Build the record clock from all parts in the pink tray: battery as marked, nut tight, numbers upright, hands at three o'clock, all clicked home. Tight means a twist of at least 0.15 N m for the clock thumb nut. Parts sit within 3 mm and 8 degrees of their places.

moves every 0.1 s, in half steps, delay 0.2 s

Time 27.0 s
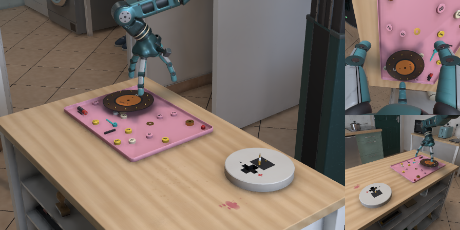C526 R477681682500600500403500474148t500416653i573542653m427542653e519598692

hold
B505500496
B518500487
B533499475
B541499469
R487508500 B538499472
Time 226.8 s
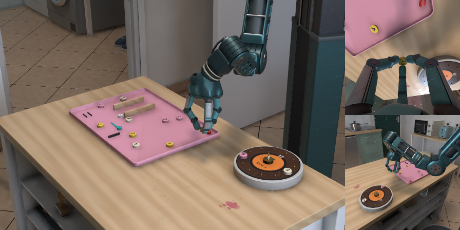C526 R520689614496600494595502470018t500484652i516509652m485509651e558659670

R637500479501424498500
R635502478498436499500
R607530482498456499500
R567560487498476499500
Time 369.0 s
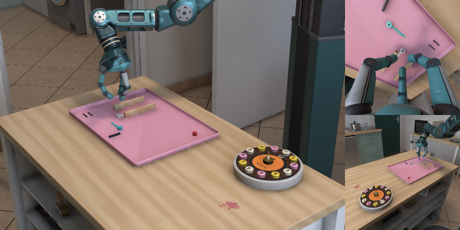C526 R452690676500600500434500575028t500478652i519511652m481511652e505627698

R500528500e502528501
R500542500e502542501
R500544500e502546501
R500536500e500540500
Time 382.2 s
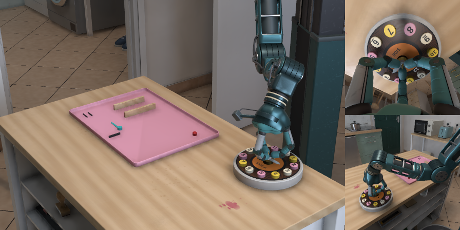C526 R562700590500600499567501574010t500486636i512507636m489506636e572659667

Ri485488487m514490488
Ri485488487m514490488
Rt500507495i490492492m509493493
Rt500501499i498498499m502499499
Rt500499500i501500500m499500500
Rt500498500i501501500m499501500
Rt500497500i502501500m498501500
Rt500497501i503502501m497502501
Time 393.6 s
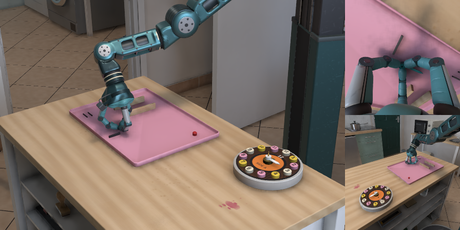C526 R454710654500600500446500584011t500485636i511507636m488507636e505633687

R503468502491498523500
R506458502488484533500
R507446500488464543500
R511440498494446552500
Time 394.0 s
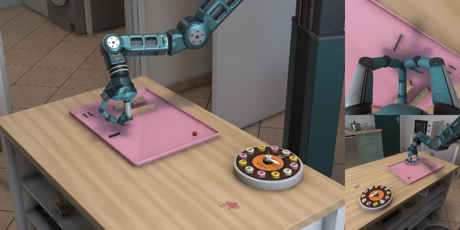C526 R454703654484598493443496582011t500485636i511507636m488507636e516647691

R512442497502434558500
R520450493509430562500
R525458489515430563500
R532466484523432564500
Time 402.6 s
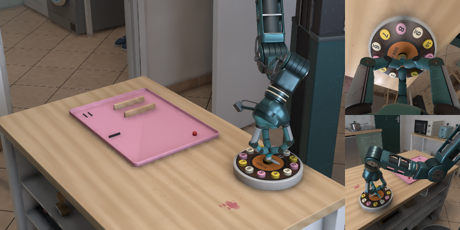C526 R561696590500600500583500556009t500487637i511506637m489506637e573656663

hold
R500492500t500495500i505503500m495503500
R498484503t500492500i507504500m493504500
R487480515500508500500
R470482535500520500500
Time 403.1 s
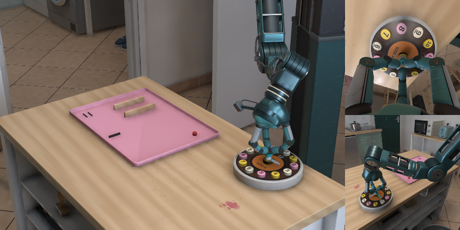C526 R561694590500600500583500556017t500483636i514508637m486508637e573656663

R446490560500534500500
R426496580500546500500
R415500592500552500500
R414500593500554500500
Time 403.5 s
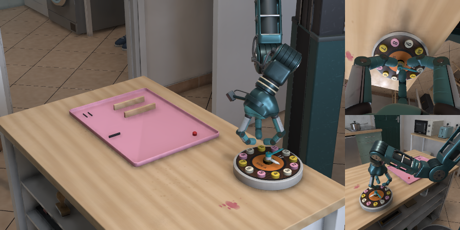C526 R551692600500600500593500537025t500479636i517510637m482510637e570659668

R414502593503554500500
R412500592503554500500
R412500592502554501500
R413502595502554501500
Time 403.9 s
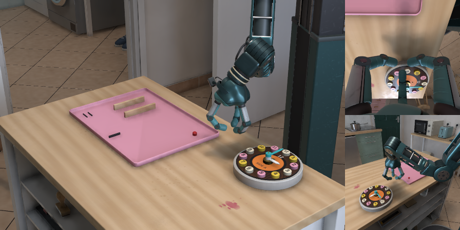C526 R536692617501600500600499504025t500479636i518510637m482510637e566662675

R416506594498554503500
R420514588496552505500
R445540561500540503500
R470562530504526498500
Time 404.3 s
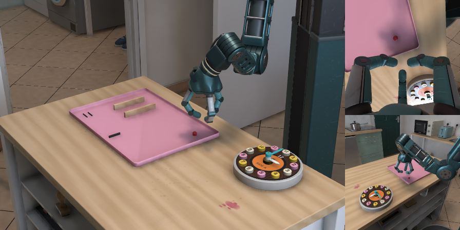C526 R516693638499600497593500462025t500479636i518510637m482510637e560665686

R490552510505512496500
hold
hold
hold
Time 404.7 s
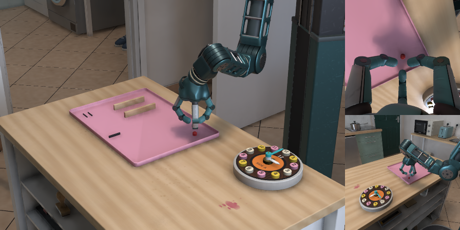C526 R513702642501600500587499452025t500479636i518510637m482510637e559666688

hold
hold
R501496498
R500484500e500482500
R500466500e500464500
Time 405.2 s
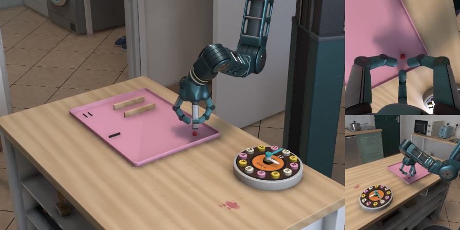C526 R513702642500600500588500452025t500479636i518510637m482510637e559666688

R500452500e498452499
R500444500e498454496
R500448500e498456496
R500456500e498458499
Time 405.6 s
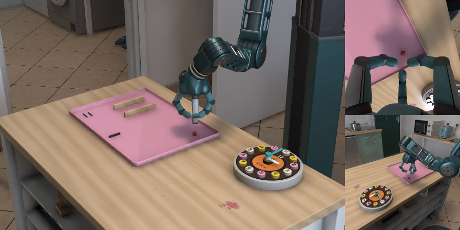C526 R513694642500600500588500452025t500479636i518510637m482510637e559658687

R500460500e500458500
R500462500e500458500
R500470500e502458504
R500486500e502472504
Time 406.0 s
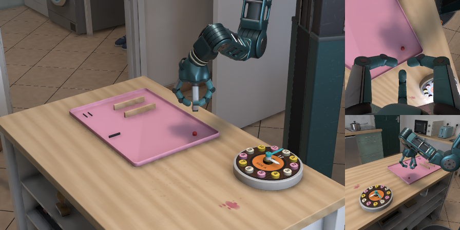C526 R513685642500600500588500452025t500479636i518510637m482510637e559649687

hold
hold
hold
hold
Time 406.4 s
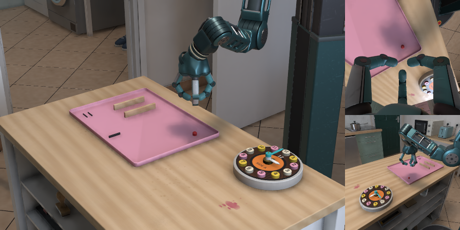C526 R513682642500600500588500452025t500479636i518510637m482510637e559645688

R502542501500522500500
R502586501500544500500
R502602504500552500500
R499584502500544500500
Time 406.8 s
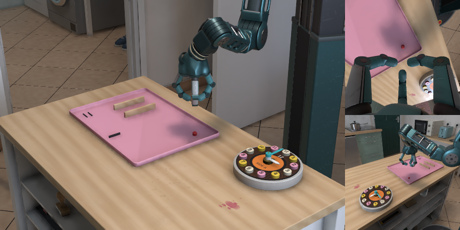C526 R513688642500600500583500444025t500479636i518510637m482510637e559645688

R500550500500526500500
R500518500
hold
hold
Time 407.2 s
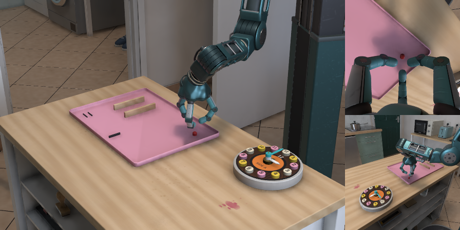C526 R513702643501600500566500425025t500479636i518510637m482510637e558645686

hold
R500514500
R500528500
R500534503
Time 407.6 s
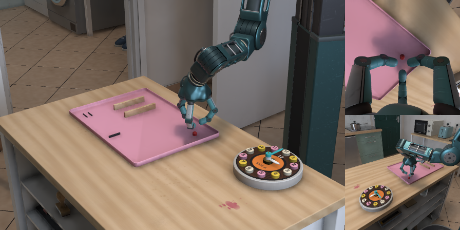C526 R513702643500600500566500425025t500479636i518510637m482510637e558645686

R500530500
R500524500
R500518500
R500512500
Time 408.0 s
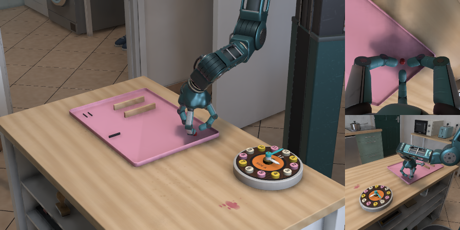C526 R513708643500600500566500425025t500479636i518510637m482510637e558645686

R500508500
hold
hold
hold
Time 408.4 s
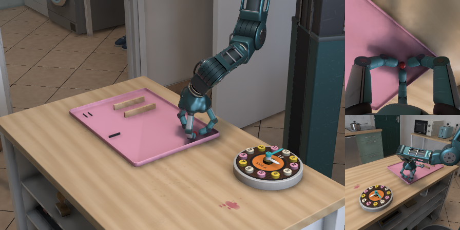C526 R513711643500600500566500425025t500479636i518510637m482510637e558645686

hold
hold
R500500503
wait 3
Rt500506500i495497500m505497500
hold
Rt500505500
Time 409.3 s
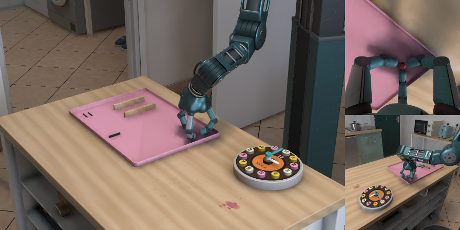C526 R513711643500600500566500425025t500479636i518510637m482510637e558645686

Rt500504500i495497499m505497499
Rt500504500i495497500m505497500
Rt500499500i498499500m501500500
Rt500501498i497499497m502499497
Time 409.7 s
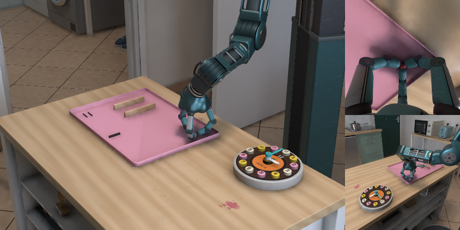C526 R513711643500600500566500425012t500486637i512507637m488507637e558645686

Rt500503497i495497495m505497495
hold
hold
hold
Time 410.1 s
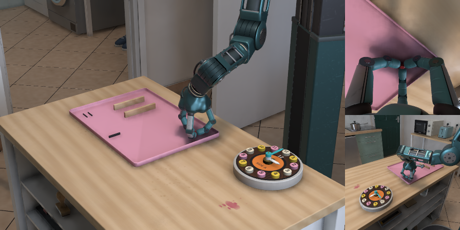C526 R513711643500600500566500425010t500486636i511506636m488507636e558645686

hold
R500494500
R500484500
R500460500500496500500
R504438495500492500500
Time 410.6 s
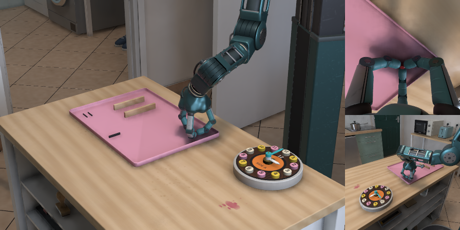C526 R513710643500600500566500425010t500486636i511506636m489507636e558645686

R523422475500484500500
R547422450500476500500
R568446424500470500500
R582478409500470500500
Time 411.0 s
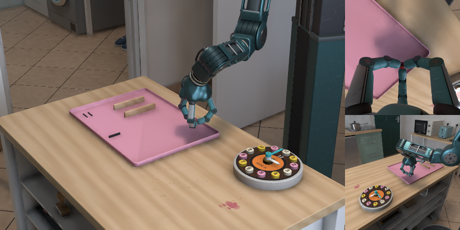C526 R515699641500600500570500428010t500486636i511506636m489507636e559645686

R589498402501470498500
R589500402500470500500
R589500402498470499500
R589500402498470499500
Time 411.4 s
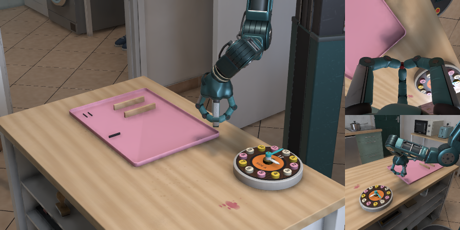C526 R533693621500600501585500447010t500486636i511506636m489507636e564641674

R591500400498472499500
R588500404498472499500
R577506415498474499500i496497497m504497498
R561512433498478499500
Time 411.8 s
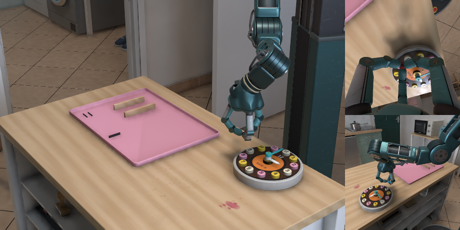C526 R551693601500600500594501465010t500486636i511506636m489507636e571633659

R534512463
R512504487
R500500500500500500500i496497497m504496497
Ri497497497m504496497
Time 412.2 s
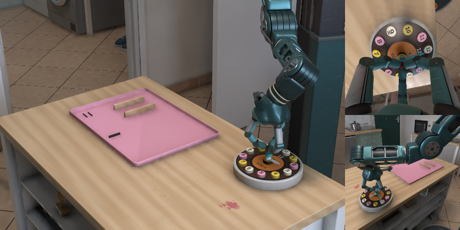C526 R562695590500600500597500477010t500486636i511506636m489507636e575627651

Ri497497497m504496497
Rt500504497i495496496m505496496
R496504502t500507495i491494493m508494493
R495506504t500508495i490493492m510493492
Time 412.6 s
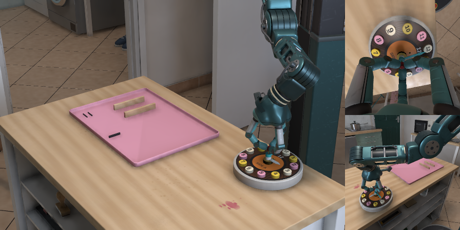C526 R562695590500600500597500478010t500486636i511506636m489506636e575627651

R496508502i490493492m510493492
R500508500i490493492m510493492
R500508500i490493492m510493492
R500508500i490493492m510492492
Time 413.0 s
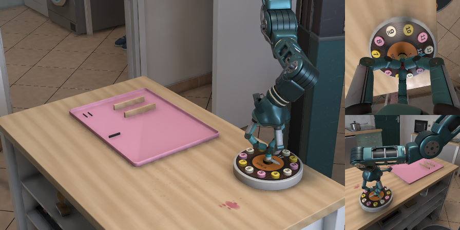C526 R561696590500600500597500477009t500487635i511506636m489506636e575627651

Ri490493492m510492492
Ri490493492m510492492
Ri490493492m510492492
Ri490493492m510492492
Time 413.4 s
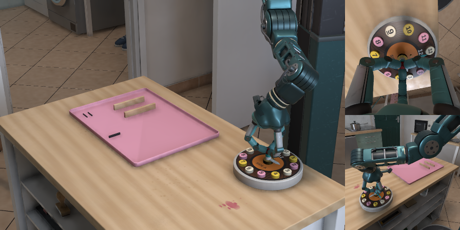C526 R561697590500600500597500477009t500487635i511506636m489506636e575627651

Rt500505497i492495494m508494494
Rt500502499i497498498m503498498
Rt500499500i501500500m499500500
Rt500499500i501501500
Rt500498500i502501500m498501500
R500500500t500498500i502501500m498501500
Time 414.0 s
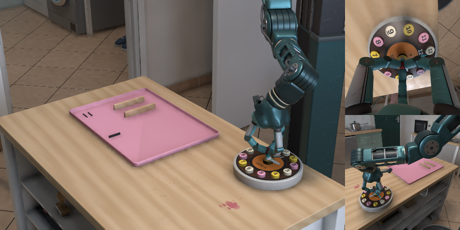C526 R561697590500600500597500477012t500486635i512507636m488507636e575627651

Rt500498500
hold
Ri501501500
R500498500t500499501m499501500
R500496500i501501500
R500488500
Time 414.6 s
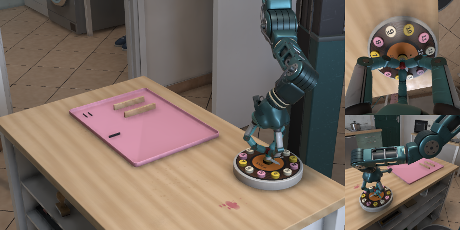C526 R561697590500600500597500477016t500484635i514508636m486508636e575627651

R499482502
R499486502
hold
hold
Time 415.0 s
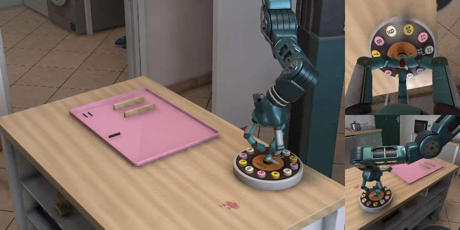C526 R561694590500600500597500477018t500483636i515509636m485509636e575627651

hold
R502498497t500505500i496498500m504498500
R501496496
Rt500505500i496498500m504498500
R500498500t500504500i496498500m504498500
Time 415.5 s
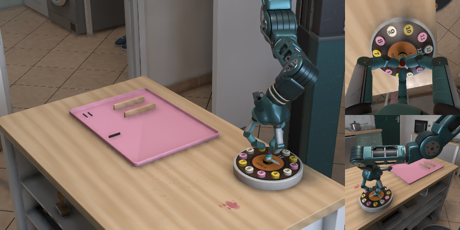C526 R561694590500600500597500477017t500484636i514508636m485508636e575627651

Rt500504500i496498500m504498500
R500502500t500504500i496498500m504498500
Rt500504500i496498500m504498500
R500504500t500504500i496498500m504497500
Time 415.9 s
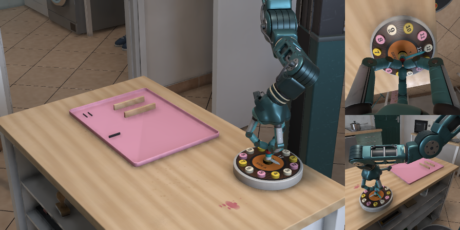C526 R561694590500600500597500477005t500490636i509505636m490506636e575627651

R500510503t500501499i498499499m502499499
R501520506t500503498i496498497m504498497
R500534510t500512491i484491486m516491486
R501544516t500511493i486492489m514492488
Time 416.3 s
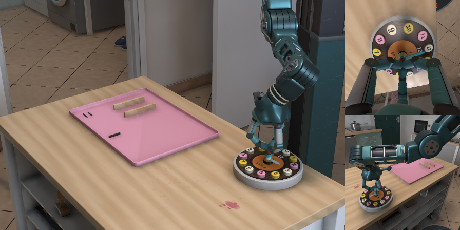C526 R561694590500600500597500477000t500492637i508504637m493504637e575627651

R501548518t500507497i490494494m510494493
R500550520t500504499i494496497m507496496
R501546518t500503501i495497500m505497499
R501538516t500503501i495497500
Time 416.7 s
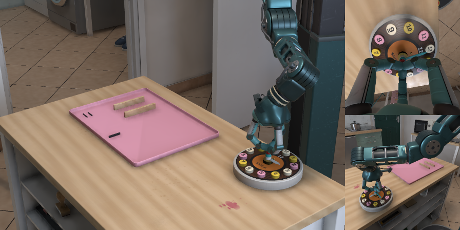C526 R561695589499600497597500477000t500494634i507504634m493504635e575627651

R500522510
R499508504
R499496504
R500490503
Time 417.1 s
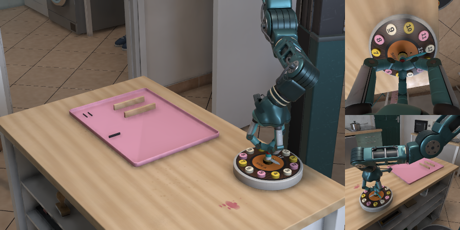C526 R561695589499600498597500477000t500494634i507504634m493504635e575627651

R499490502
R499494502m506497496
Rt500505497i494497496m506496495
Ri493496495m507496494
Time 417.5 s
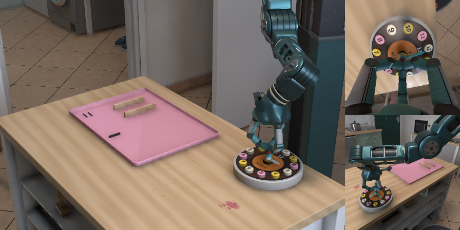C526 R561694590500600500597500477000t500493637i507504636m493504637e575627651

Rt500506496m508496494
Ri492495494m508495493
R501492498t500505497i493496495m507496494
R502466494t500495505i503502504m497501503
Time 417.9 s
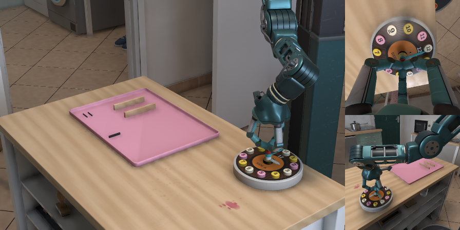C526 R561694590500600500597500477000t500493636i506504636m493504637e575627651

R505440486t500476513i521512513m479512512
R508420476t500463515i531518515m469518515
R510422473i527516511
R507450480
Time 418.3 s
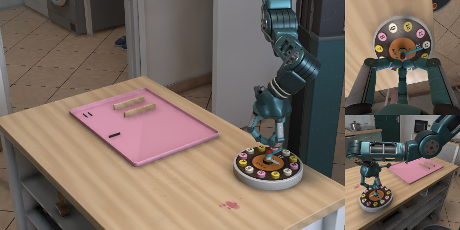C526 R562685588500600500597500477024t500479646i517510645m483510645e575625649

hold
Rm498501500
hold
hold
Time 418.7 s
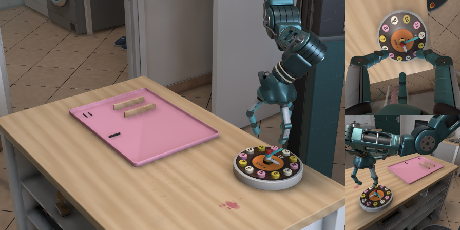C526 R563677585500600500597500477071t500456653i538522653m462522653e576623646

hold
hold
hold
R500500500
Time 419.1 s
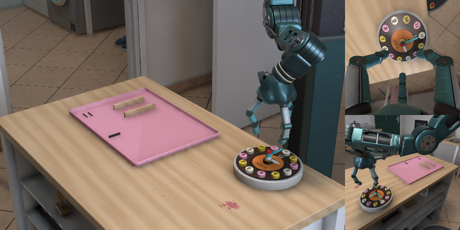C526 R563677585500600500597500477072t500456652i538522653m462522653e576623646

hold
hold
hold
hold
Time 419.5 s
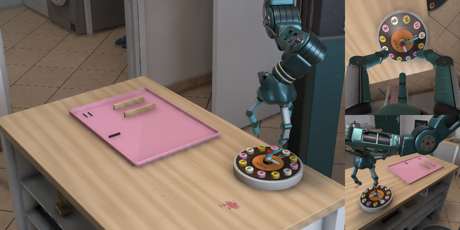C526 R563677585500600500597500477072t500456652i538522653m462522653e576623646

hold
hold
hold
hold
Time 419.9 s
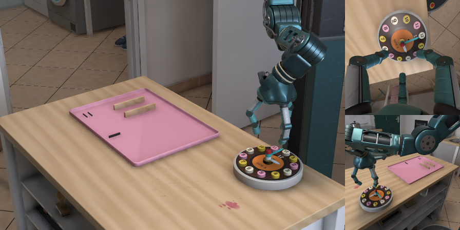C526 R563677585500600500597500477072t500456652i538522653m462522653e576623646

done
